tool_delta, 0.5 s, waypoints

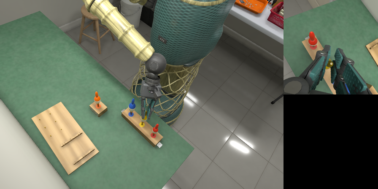R 117 763 417, -5 85 -53, -100 -5 3, 12. Base. Camera 1735, 11 82 56, 99 -13 0

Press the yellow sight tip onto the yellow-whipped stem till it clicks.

R499495503497499498488 B500500500
